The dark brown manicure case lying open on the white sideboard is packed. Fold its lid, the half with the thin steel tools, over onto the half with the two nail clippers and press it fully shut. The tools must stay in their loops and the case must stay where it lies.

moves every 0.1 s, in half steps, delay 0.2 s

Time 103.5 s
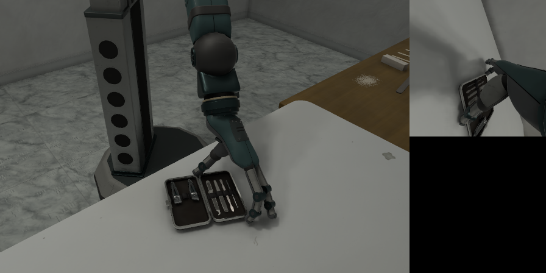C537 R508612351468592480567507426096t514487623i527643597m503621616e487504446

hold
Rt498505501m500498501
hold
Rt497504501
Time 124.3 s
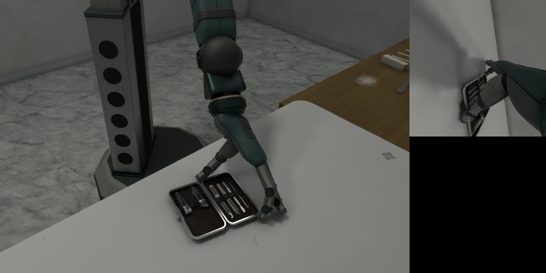C537 R510612350463586465577507437096t510491623i526643598m503623617e489503447

Rt503505502m500494502
Ri500501499
Rt502505502m499495502
hold
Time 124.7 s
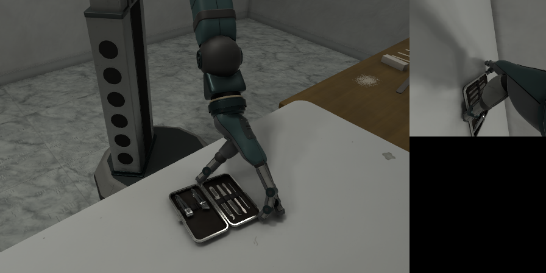C537 R510612350463586465577507437096t509492624i527641600m504623616e489503447

R500500503498498501500t502505502
R499502506497496502500i500501499
R499502508492494503500
R498502511491494504500i500501499
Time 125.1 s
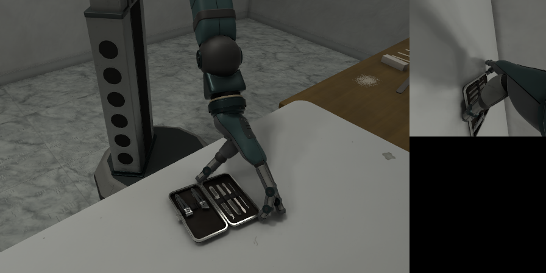C537 R510612350463586464578508438096t509493624i526643598m503623616e489503447

R498502511491494504500i500501499m501495502
R497500510491494504500
R497500510491494504500
R497500510489494505500
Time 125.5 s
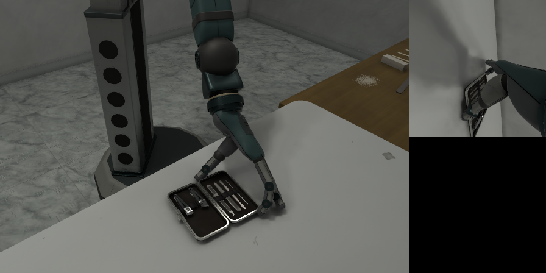C537 R510612353462582456581506441096t510493624i526644597m504623616e489500446

R497500510488494504500
R497500510488494504500
R497500507491494504500
R499500506492496503500
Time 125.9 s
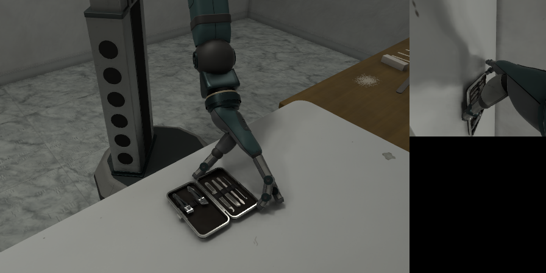C537 R509612354462576448583504445096t510493624i526644597m504623616e489498446

R498502504494498502500
R498502504496498501500
hold
hold
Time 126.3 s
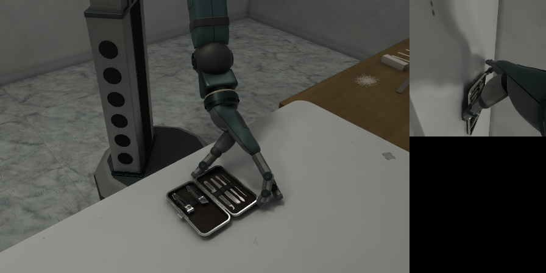C537 R508612355462573444585503447096t510493624i526644597m504623616e489498446

hold
R501500502498498501500
R501500502494498502500
R501500504492496503500
R501500504491496504500
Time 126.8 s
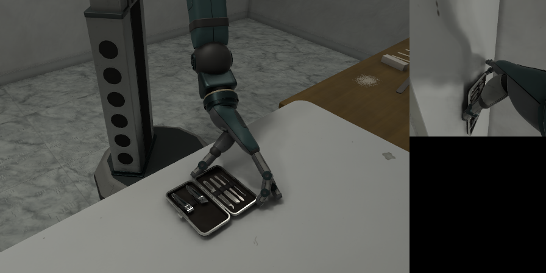C537 R508612355462572442585503448096t510493624i526644597m504623617e490498446

R502500503490496502500
R501502504488496504500
R501502504489494505500
R501502504489496505500
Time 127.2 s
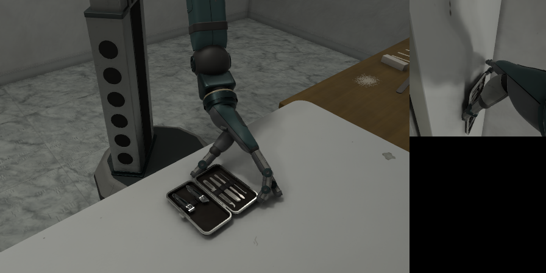C537 R508612356462566435587501450096t510493624i526644597m504622617e490499446

R502500503490496502500
R501500504490496502500
R501502504488496504500
R501502504489496505500
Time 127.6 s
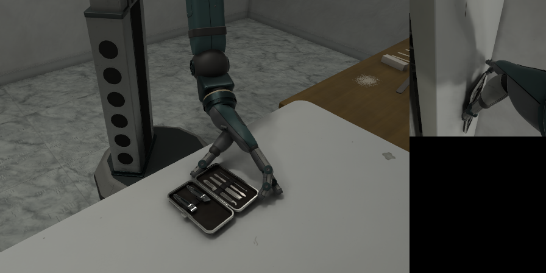C537 R509612356463561430588500453096t511493624i526644597m504622617e490500447

R500500503491496504500
R501500502491498501500
R501502502494498502500
R501502502496498501500
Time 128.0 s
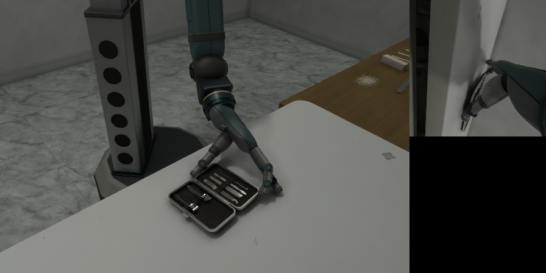C537 R509612357463554424590499456096t511493624i526644597m504622617e490503447

hold
hold
R500498500
hold
hold
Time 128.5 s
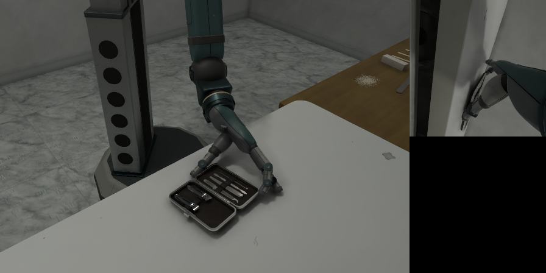C537 R509612357463552423590499456096t510493624i526644597m504622617e490503447

hold
R500498500502502499500
R500496500504502495500
R501496502505504494500
R501496502505504494500
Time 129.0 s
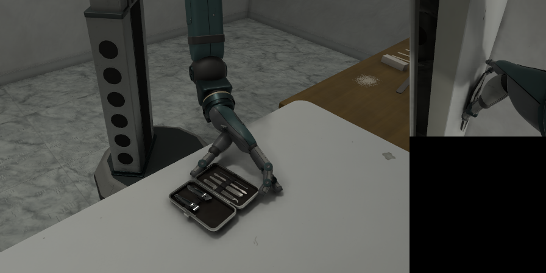C537 R509612357463553424590499456096t511493624i526644597m504622617e490502447

R500496500504504495500
R500494500504504495500
R498494501505504494500
R498496501505504494500
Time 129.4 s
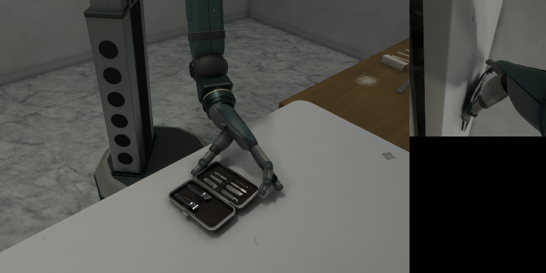C537 R509611357464557427588496453096t511493624i526644597m504622617e490501447

R498496501505504494500
R500496500505504494500
R500494500504504495500
R500494500504504495500
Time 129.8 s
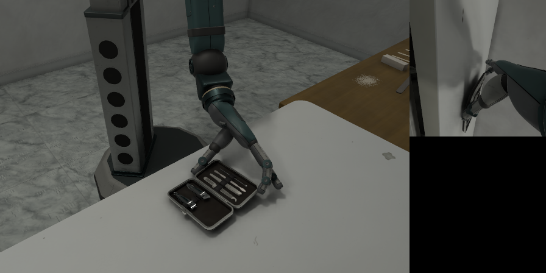C537 R509611358464562430587494450096t511494624i526644597m504622617e490498446

R500496500505504494500
R500496500505504494500
R497496500504504495500
R497496500504504495500
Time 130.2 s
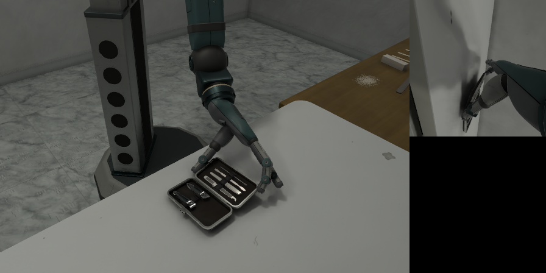C537 R509610358465566433585493448096t511494624i526644597m504622617e490497446

R500496500504504495500
R500494500504504495500
R500496500504504495500
R498498501502504496500
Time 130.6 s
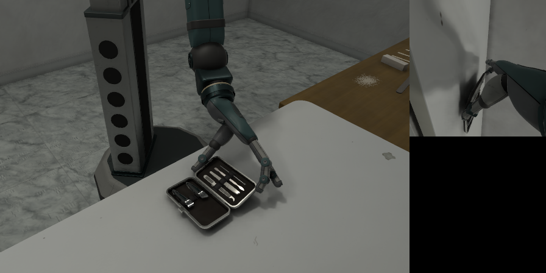C537 R508609358466569436583491445096t511494624i526644597m504622617e490495446

R498498501
R500498500
hold
hold
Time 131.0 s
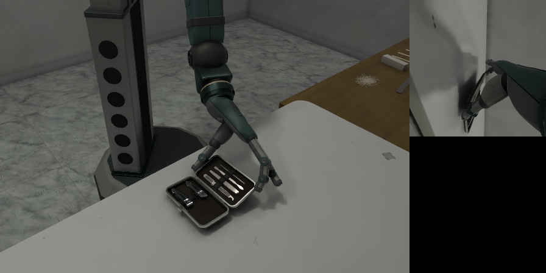C537 R508609358466571438582490443096t511494624i526644597m504622617e489495446

hold
Rt502504501i499497503
Rt503504501i498497503
Ri498497503
Rt500503501i499497503
Rt498503501i502497503
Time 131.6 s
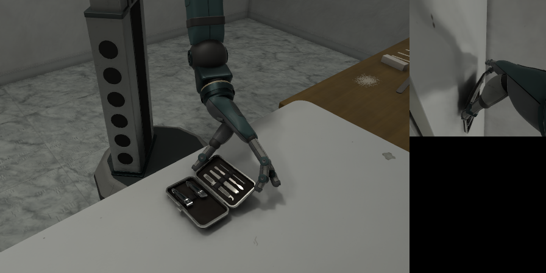C537 R508609358466571438582490444096t513494624i525641600m504622617e489495446

Rt499503501i502497503
Rt500503501i501497503
Rt499503501i500497503
Rt498503501i500497503
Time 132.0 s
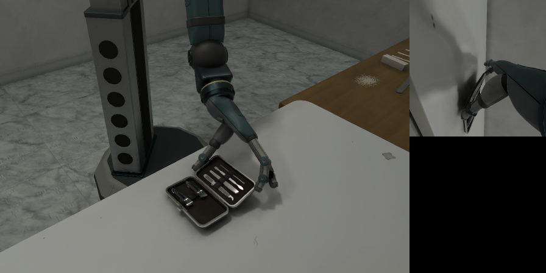C537 R508609358466571438582490444096t512494625i526638603m504622617e490495446

Ri500497503m501497501
Rt498504501i500497503
hold
hold
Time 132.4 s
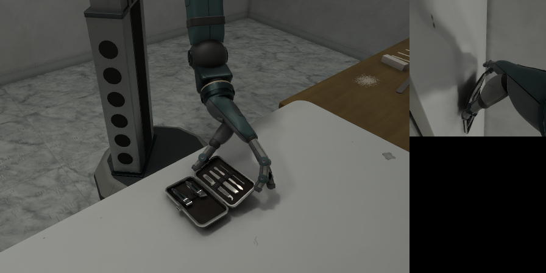C537 R508609358466571438582490444096t511494624i526634607m505622617e489495446

hold
Ri498499501
Ri497499501
Rt499504501i498497503
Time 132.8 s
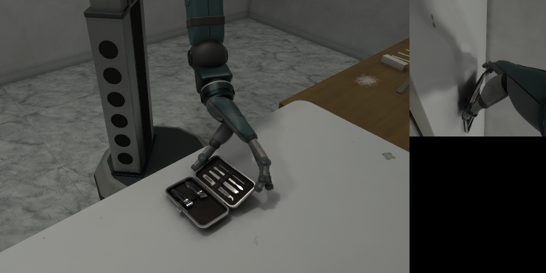C537 R508609358466571438582490443096t510494624i526632609m505622617e489495446

hold
Ri502497503
Rt499504501i502497503
Ri501496503
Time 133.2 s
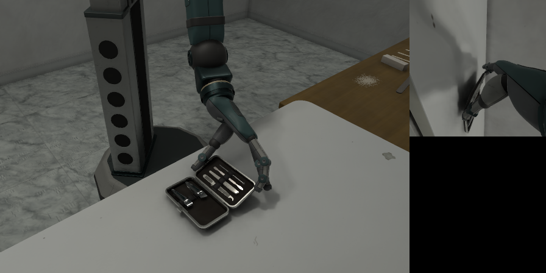C537 R508609358466571438582490444096t510494624i524629612m505622617e489495446

Rt498504501
Ri500497502
Rt499504501i500496502
hold
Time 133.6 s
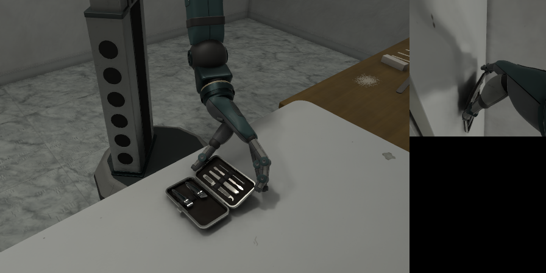C537 R508609358466571438582490444096t510494624i525625614m505622617e489495446

hold
Rt501504501i497499501
hold
hold
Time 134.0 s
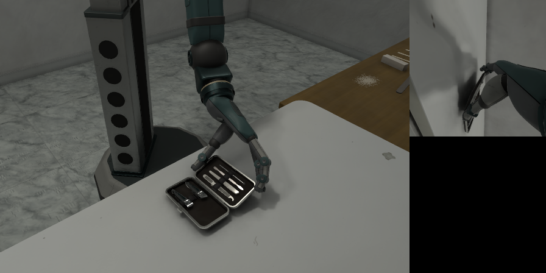C537 R508609358466571438582490444096t509494624i524621617m505622617e489495446

Ri499498501
Rt500504501i500497502
Rt499504501
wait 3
Ri500498501
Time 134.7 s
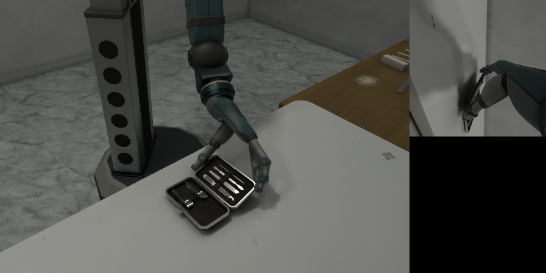C537 R508609358466571438582490444096t509494624i522616620m505622617e489495446

hold
Rt499504501
Ri500498501
Rt498504501
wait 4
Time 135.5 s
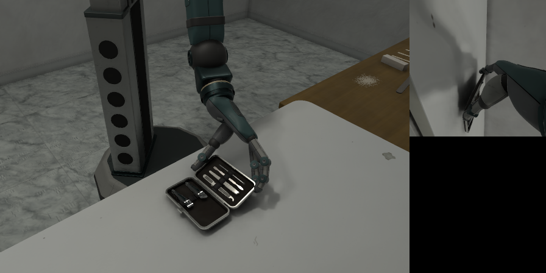C537 R508609358466571438582490444096t508494624i522614621m505622617e489495446

R500498500503502498500
R502498499505502497500
R503496498504504495500
R503496498507506493500
R502496496509506491500
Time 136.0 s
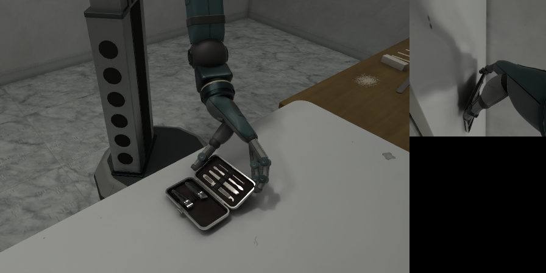C537 R508609357466573440581490442096t508494624i522614621m505622617e489494446

R502496496509506491500
R502494496509506491500
R503494493509508491500
R503494493509508491500
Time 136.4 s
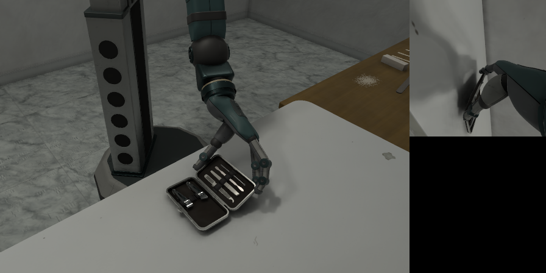C537 R509608357468578446578489438096t507494624i522614621m505622617e489493446

R504496495509508491500
R502496496508508490500
R502494496506508491500
R502494496506508491500
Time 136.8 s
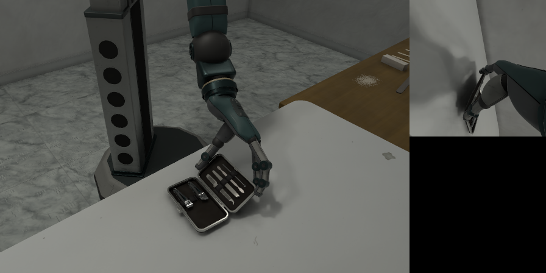C537 R510607356470584454573488433096t507494624i522614621m505622617e489492446

R501494494505510489500
R501494494505510489500
R501496494505510489500
R501496494505510489500
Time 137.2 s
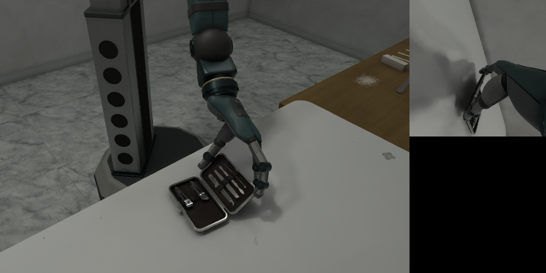C537 R510606355474587459567486427096t507494624i522614621m505622617e489491445

R501494494503508490500
R499494496503508490500
R499496496503510490500
R499496496505510489500
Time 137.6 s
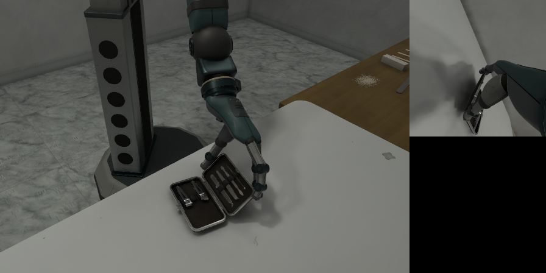C537 R510606354478591464561484422096t507494624i522614621m505622617e488491445

R499494496503510490500
R498494494502510489500
R498496494502510489500
R499496496503508490500
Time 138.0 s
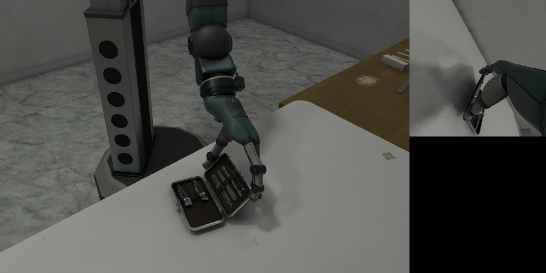C537 R510605353482593468555482418096t507494624i522614621m505622617e488491445

R499496496503506493500
R499496496501506494500
R499498498501504494500
hold
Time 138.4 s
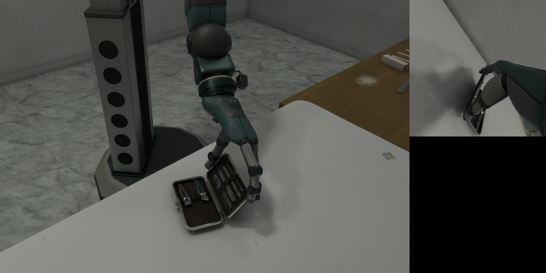C537 R510604352487595471547480414096t507494624i522614621m505622617e487491445

hold
hold
R499500498500502497500
R499498498502504496500
R498498497503506493500
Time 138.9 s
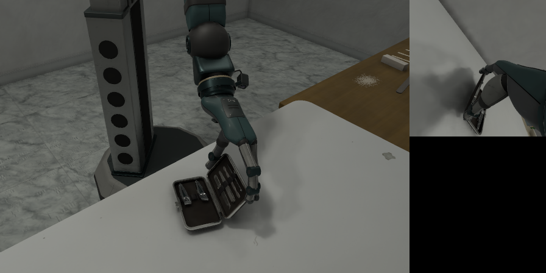C537 R511604352488595471546480413096t507494624i522614621m505622617e487491445

R498498494501508492500
R498498494501508492500
R498496494503510490500
R497496495503510490500
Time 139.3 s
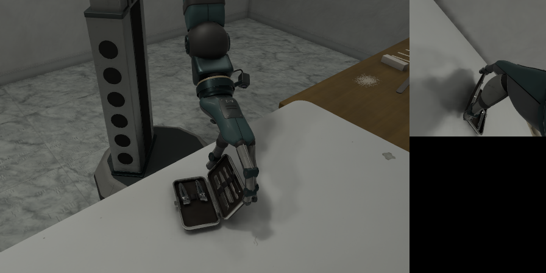C537 R510604351491596473541479411096t507494624i522614621m505622617e487492445

R497498495503510490500
R497498495503510490500
R497498492501510492500
R495496493500510490500
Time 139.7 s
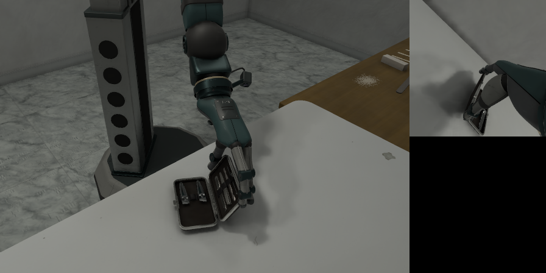C537 R510603350496597476533479408096t507495624i522614621m505622617e486492445

R495496496500510490500
R495496496500510490500
R494498495499510491500
R489498495499510491500
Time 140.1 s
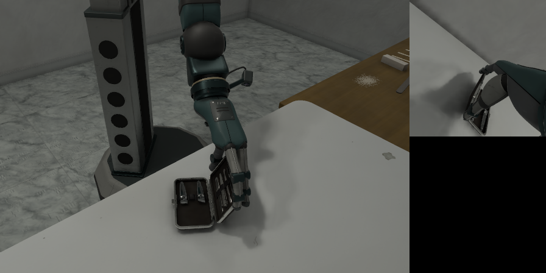C537 R509603349502597478524478405096t507495624i522614621m505622617e485493445

R486496498499510491500
R484496499497508492500
R483496500498508494500
R484498499499506496500
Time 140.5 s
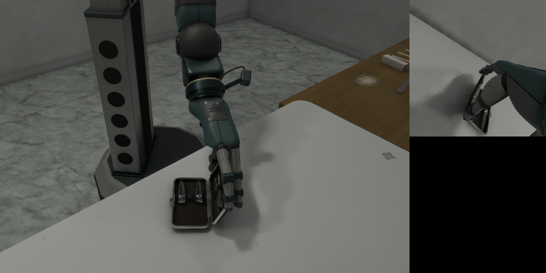C537 R507602348507597477515476404096t508495624i522614621m505622617e484492444

R487500499499504496500
R491500501
hold
R498498501500500500500
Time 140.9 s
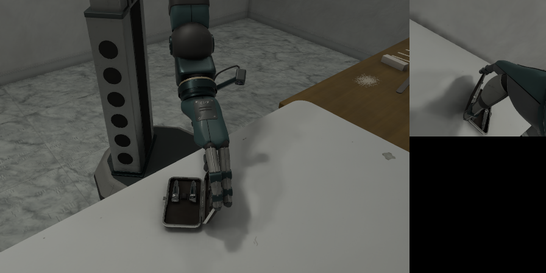C537 R504602348510597476510475404096t508495624i522614621m505622617e482492444

hold
R500500500
hold
R499502498503500500500
R499502498504502499500
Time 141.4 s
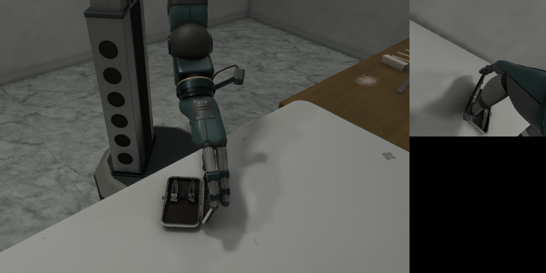C537 R504602348510597476510475404096t508495624i522614621m505622617e482492444

R499502498504502499500
R497502500502502499500
R496500501500502497500
R496500501500504497500
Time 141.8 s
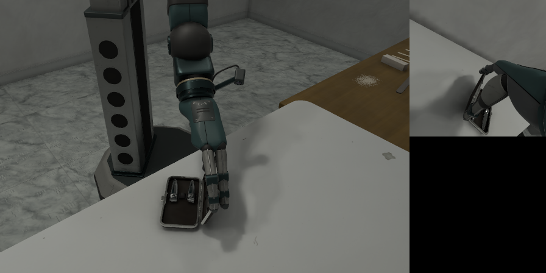C537 R504602347510597478509477403096t508495624i522614621m505622617e482492444

R494498499498504497500
R494498499498504497500
R496498501499504496500
R496500501
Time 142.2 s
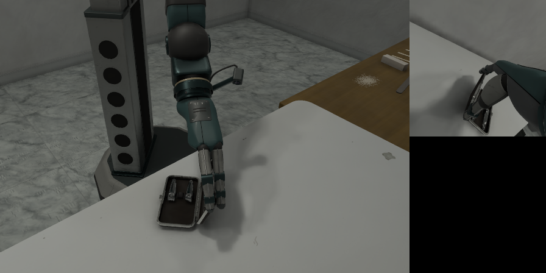C537 R503602347512597477506477403096t508495624i522614621m505622617e482492444

R496500501499504498500
R496500501498504497500
R496500501
hold
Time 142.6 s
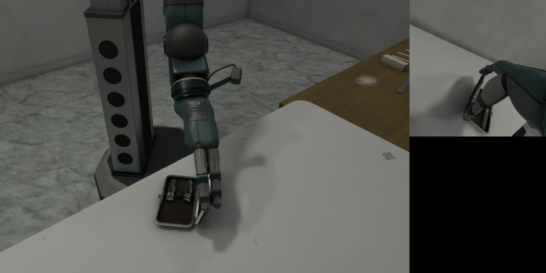C537 R502602347513596477503476403096t508495624i522614621m505622617e481492444

R500500500500500500500
hold
hold
R502500499500502497500
R503500498499504496500
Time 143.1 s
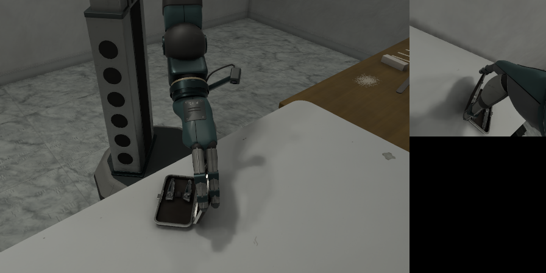C537 R502602347514596476502476403096t508495624i522614621m505622617e481492444

R505498497498504494500
R505498497498504494500
R507498495499506491500
R507498495499506491500
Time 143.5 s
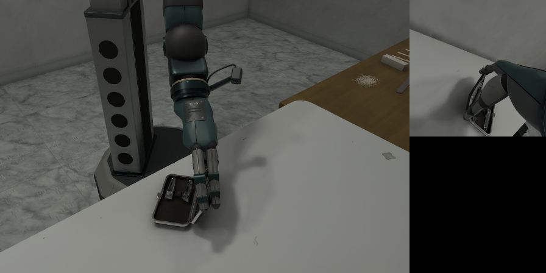C537 R503602347517595476498476403096t507495624i522614621m505622617e481492444

R507498495497506492500
R507498495497506492500
R507498495499506491500
R507498495499506491500
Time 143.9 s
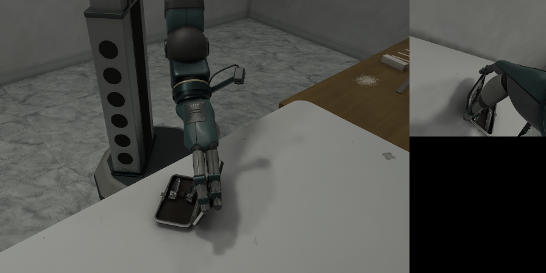C537 R504602346522594474492475404096t507495624i522614621m505622617e482494444

R506498498499506491500
R506500498497504492500
R507500495497504492500
R507500495499506491500
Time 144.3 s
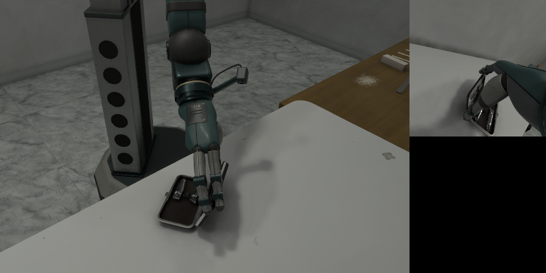C537 R506601345527592472487475404096t507495624i522614621m505622617e482494444

R505498497498506490500
R506498498496504491500
R506498498497504492500
R505500497498504494500
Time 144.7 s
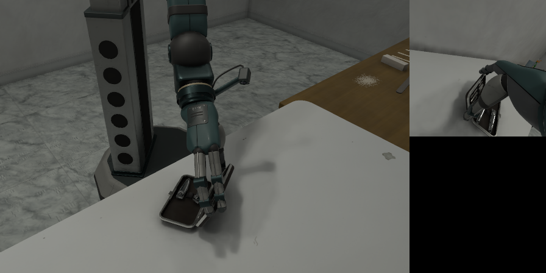C537 R508601344532590469482474405096t507495624i522614621m505622617e482496444

R503500498499502496500
R502500499498502497500
hold
hold
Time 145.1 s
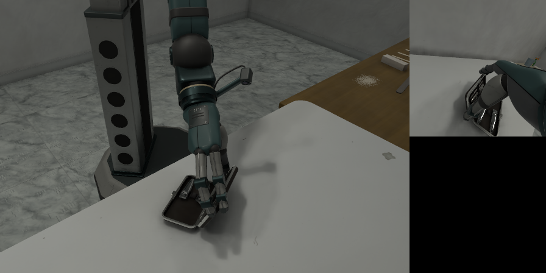C537 R509601343535588467479474406096t507495624i522614621m505622617e483497445

Rt502504501i499498501
Rt503504501
Rt503503501
Rt501503501i500498501
Rt499503501i500497501
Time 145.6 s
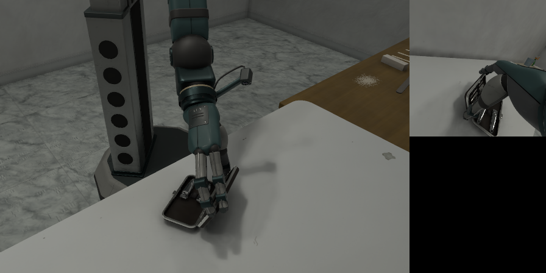C537 R509601343535588467478473406096t509495624i521613621m505622617e483497445

Rt497504501
Rt495506501
R500500500
hold
hold
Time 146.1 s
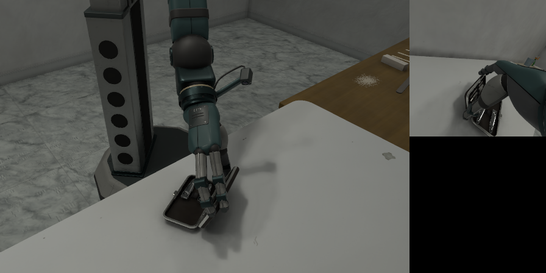C537 R509601343535588467478473406096t507495624i521610622m505622617e483497445

hold
R500500500499502498500
R498500501498502497500
R497500500498504494500
